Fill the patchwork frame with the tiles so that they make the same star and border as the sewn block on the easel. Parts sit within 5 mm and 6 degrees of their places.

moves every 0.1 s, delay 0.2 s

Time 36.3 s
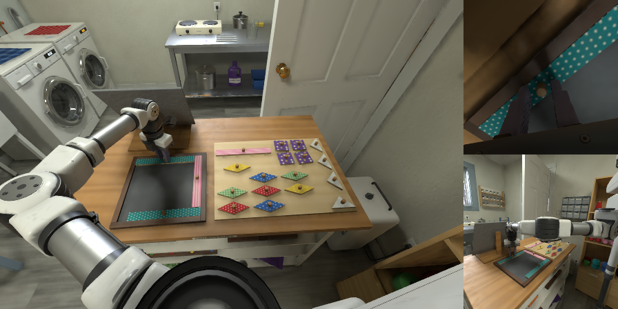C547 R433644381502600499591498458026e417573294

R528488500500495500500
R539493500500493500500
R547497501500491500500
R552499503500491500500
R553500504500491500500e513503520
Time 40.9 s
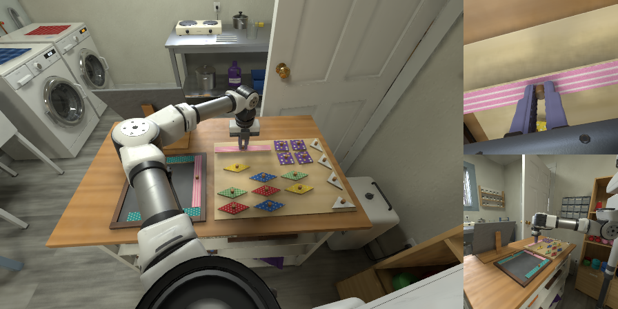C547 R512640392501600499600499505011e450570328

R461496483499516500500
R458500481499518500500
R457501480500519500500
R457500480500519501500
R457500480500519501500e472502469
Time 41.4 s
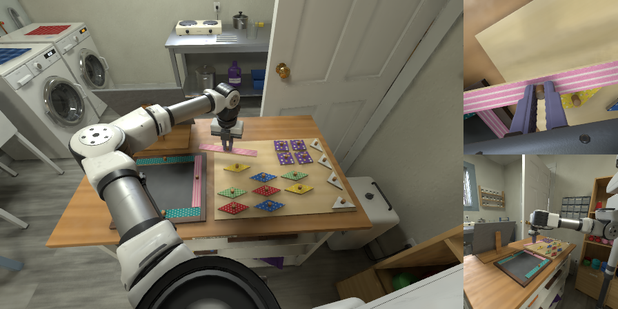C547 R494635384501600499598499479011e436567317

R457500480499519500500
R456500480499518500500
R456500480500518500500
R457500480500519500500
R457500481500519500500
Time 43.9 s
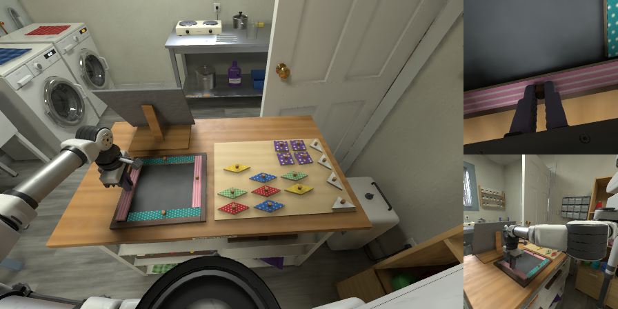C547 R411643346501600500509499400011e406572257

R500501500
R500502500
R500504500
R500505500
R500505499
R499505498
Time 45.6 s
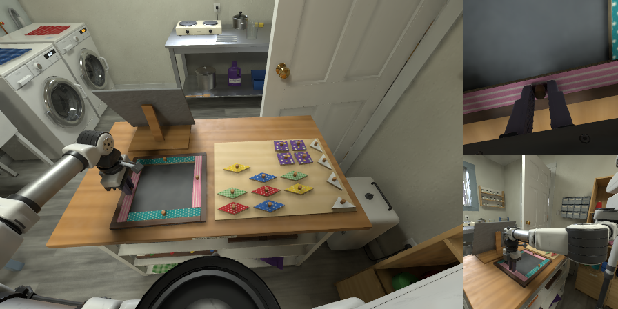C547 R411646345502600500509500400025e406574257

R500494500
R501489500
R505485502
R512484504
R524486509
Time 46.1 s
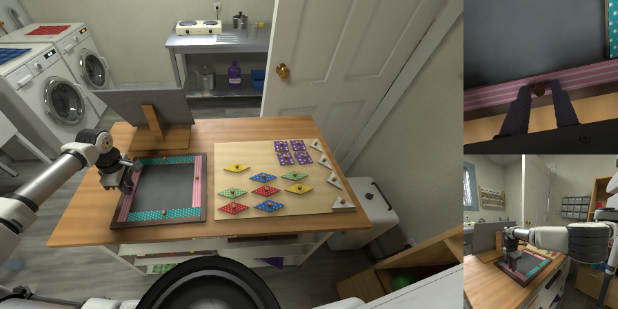C547 R411644345502600500509500400026e406573256

R535490513
R545495516500501500500
R551499518
R553500519
R553500519e508502534
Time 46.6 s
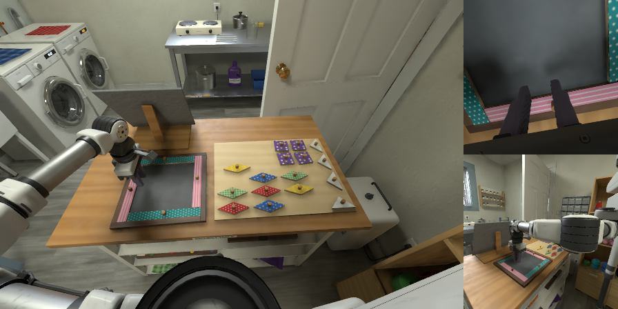C546 R422638349501600500509500400026e407570263

R554500519e510504536
R554500519500501500500
R554500519
R554500519
R554500520
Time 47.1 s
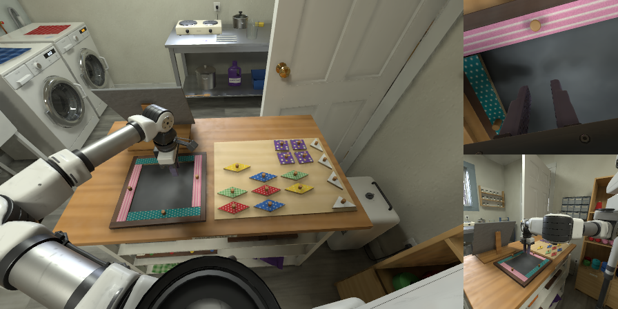C547 R454637360501600499508499400026e412569282

R553500520
R553500519500501499500
R553500518
R554500519
R554500519
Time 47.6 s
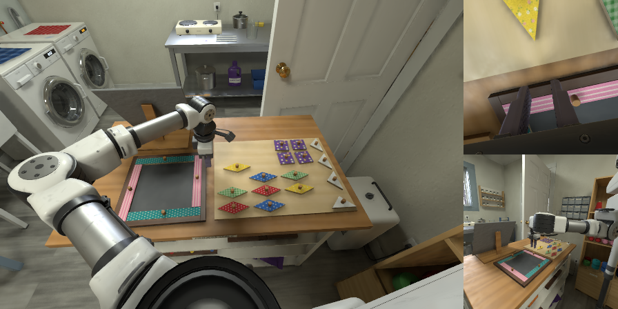C547 R482637371501600499507499400026e423569304

R554500519500501500500
R553500519
R553500519
R553499519501500500500
R554499519
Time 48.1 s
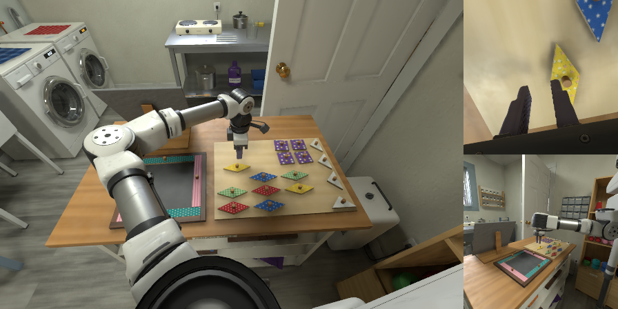C547 R508637380501600498506498400026e443570323

R554500519501501500500
R554500519
R553499519
R553499519
R552499519
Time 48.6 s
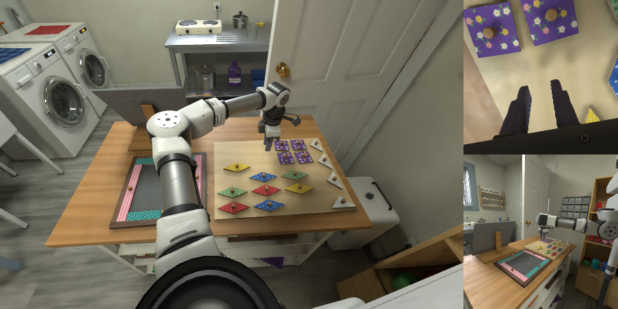C547 R536637390500600498505498400026e469571336

R549499517501501500500
R544500515
R534502513
R525505510
R514508506
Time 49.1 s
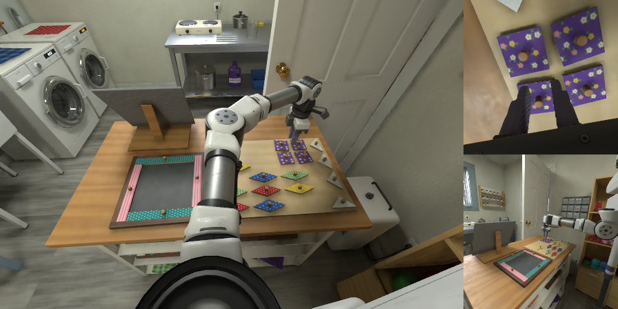C547 R563637400500600498504498400026e500573341

R507508503
R502505502
hold
hold
hold
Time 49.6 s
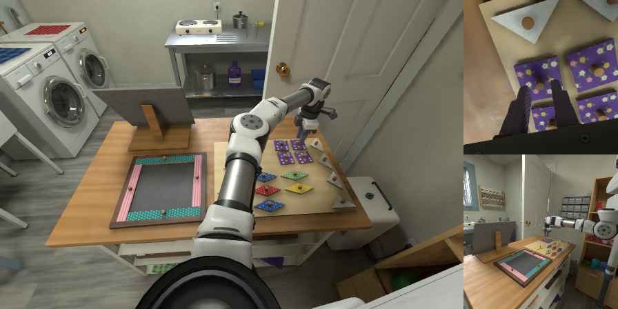C547 R573640403500600498504498400026e511575339

R500503500
R501507500
R501511500
R500511500
R500508500
R500505500
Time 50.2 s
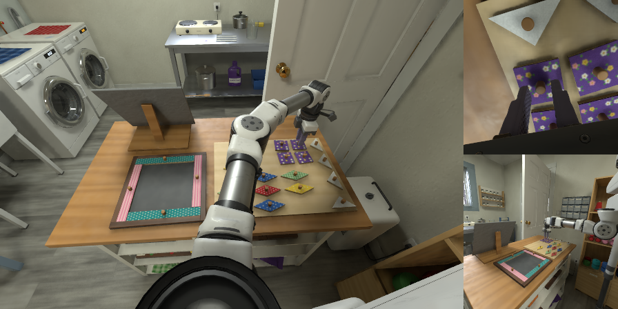C546 R573642403500600498504498400026e511577339

hold
hold
hold
R500500500500500499474
hold
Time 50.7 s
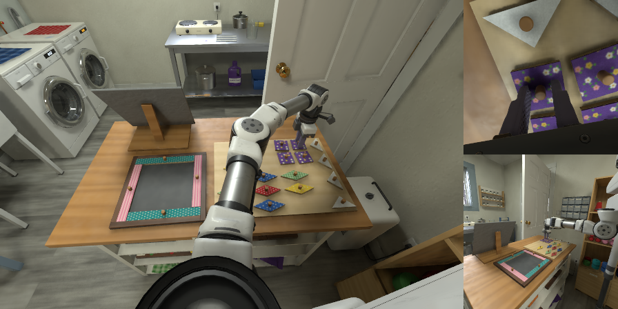C547 R573646403500600498504498400026e512578339

hold
hold
hold
hold
R500496500
R500490500
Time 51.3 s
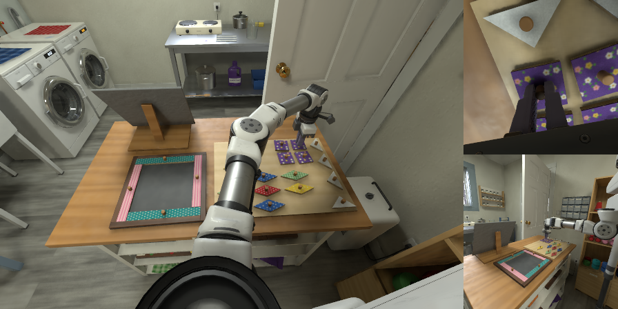C547 R573646403501600498504498400011e511578339

R497483499
R492480498
R482481496
R470486493499500500500
R459491491
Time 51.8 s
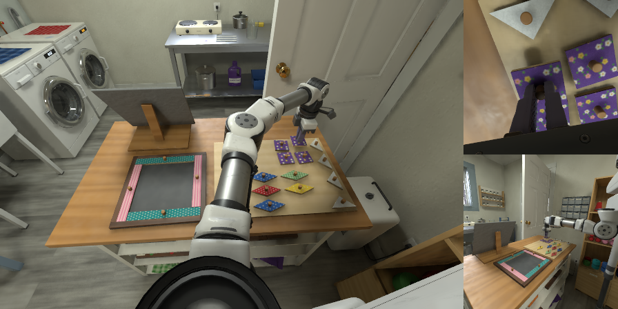C546 R571639403501600499504499400011e508575340

R451497489
R447499488
R445500487499499501500e445501491
R445501487e448501488
R445501488500499500500
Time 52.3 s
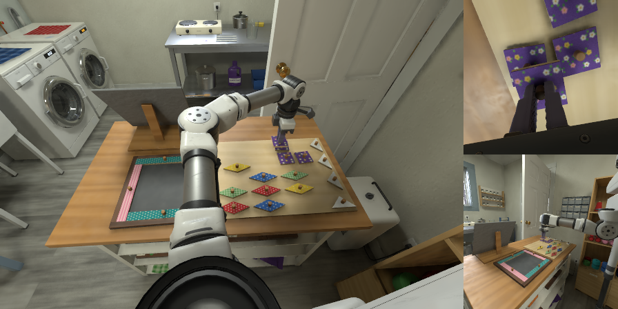C547 R547635397501600499504499400011e482571340

R445501488
R445500487
R445500487
R445500488499499500500
R445501488
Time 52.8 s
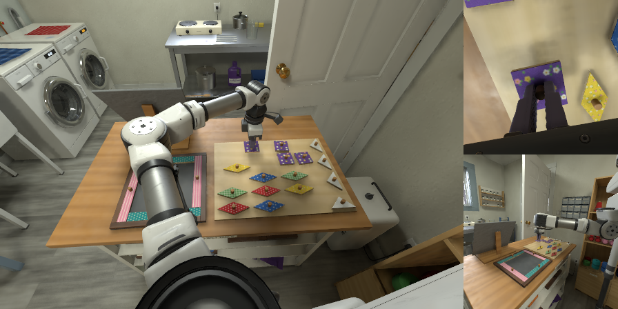C547 R518636390501600499505499400011e455571331

R445501488
R445500488
R445500488500499501500
R445500487
R445500487e474502470
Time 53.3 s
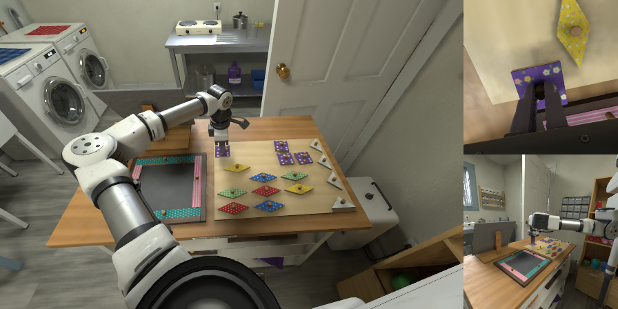C547 R489636384502600499506499400011e434570316

R445500488
R446500488500499500500
R445500487
R445500487
R445500488
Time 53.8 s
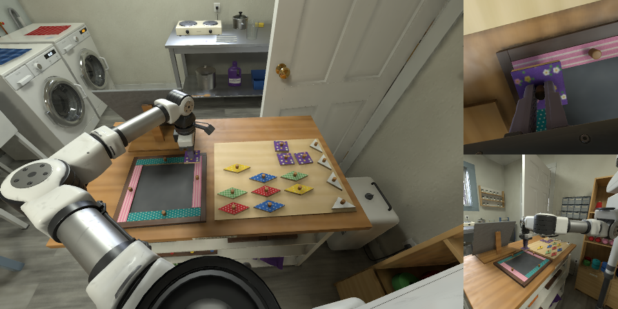C547 R460636377501600500508499400011e420571299

R445500488500499500500
R448500488
R454500489
R463502492
R473505494
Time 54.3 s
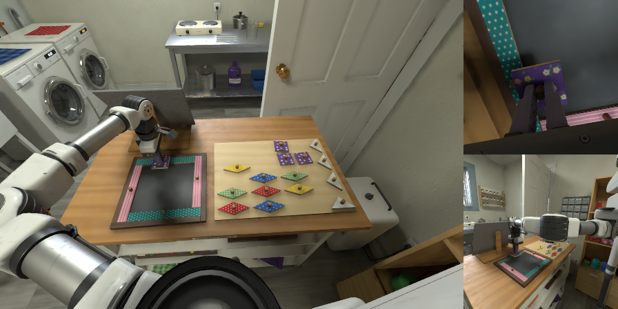C546 R431636370502600500509500400011e412571284

R483510496
R492514498
R497514500
R500510500
R501505500
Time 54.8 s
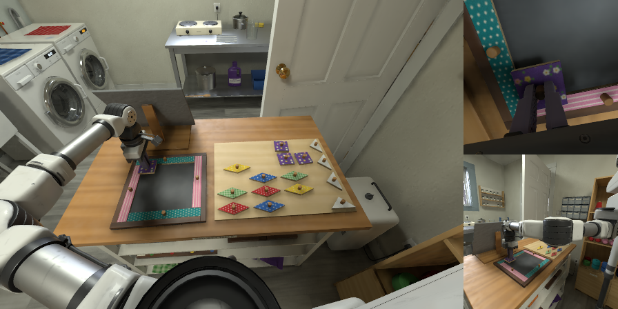C546 R421641368502600500509500400011e411573279

R500502500
hold
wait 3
R501501500
R501502500
R500503500
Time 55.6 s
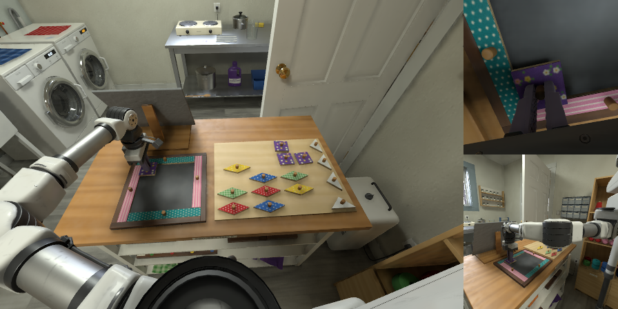C547 R421643368502600500509500400011e411574279

R500504500
R499505501
R498505502
R498505502
R498504501
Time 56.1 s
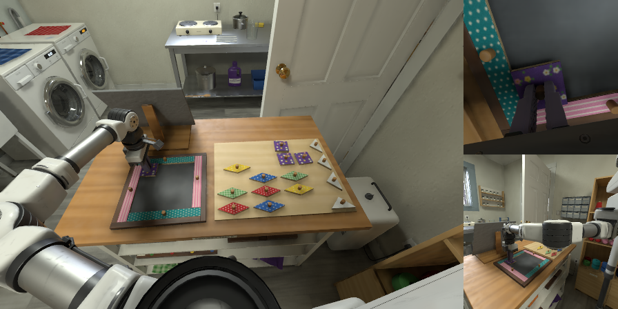C546 R421645368502600500509500400011e411575280

hold
hold
R500501500500500501515
hold
hold
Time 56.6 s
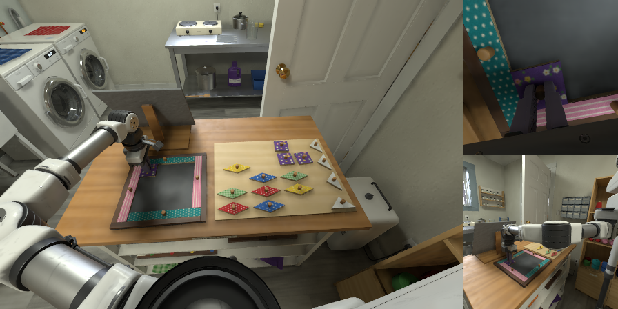C546 R420646369502600500509500400011e411576280

hold
hold
hold
R500499500
R500494500e499500499
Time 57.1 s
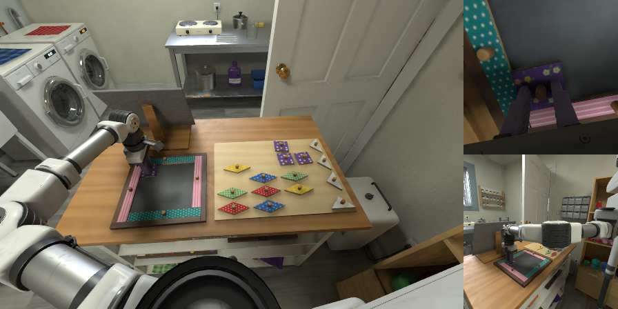C547 R420647369501600500509500400026e411576280

R501488501e500498500
R505485501
R512483503
R525486506
R537490509500501499500
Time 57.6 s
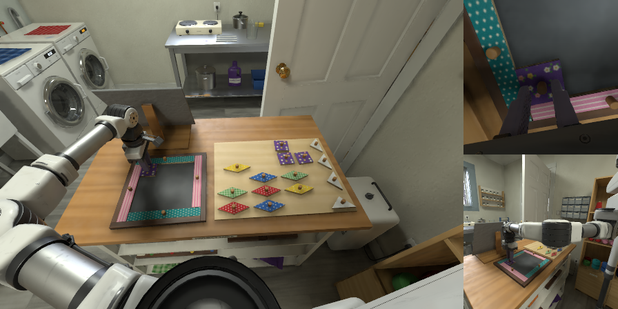C547 R421642369501600500509500400026e411574280

R547495512
R553499514500502500500
R556500514
R556500514500501500500
R557500514500501500500
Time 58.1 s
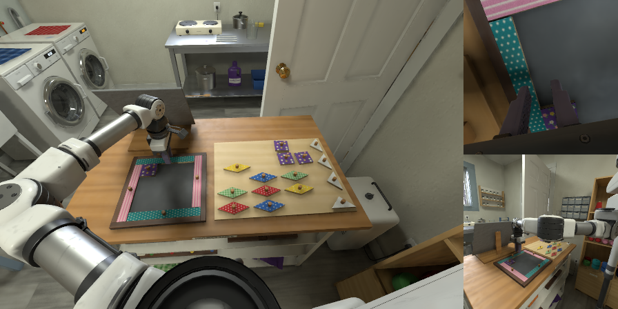C546 R444638375501600500507500400026e414571289

R557500514500502500500
R556500514
R556500513500502499500
R556500513
R556500514500501500500
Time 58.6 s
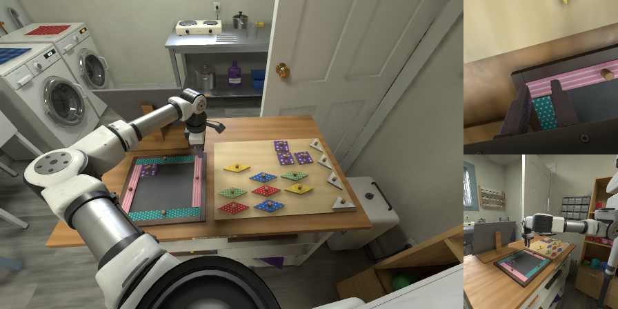C547 R471637381500600499505499400026e425571305

R557500514500501500500
R557500514500502500500
R556500514
R556500514500502499500
R556500513
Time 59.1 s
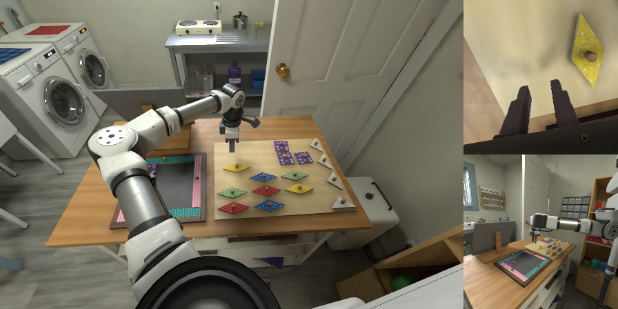C547 R501637389500600498502498400026e442571322

R556499513501501500500
R556499514501501500500
R556499514501502500500
R552500513
R545500511500501500500
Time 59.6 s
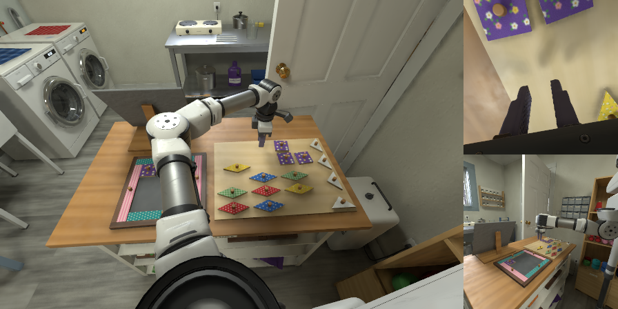C546 R531637396501600498499498400026e466572335

R535502508500501500500
R527505506
R516507504
R508507503
R503505501
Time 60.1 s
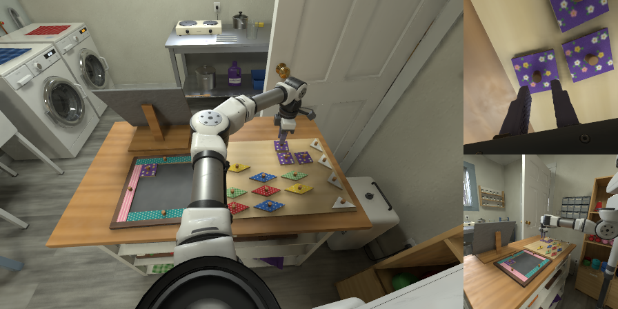C546 R552638401500600498497498400026e488574340

R501502500
hold
hold
R499503500
R500507500
R500511500
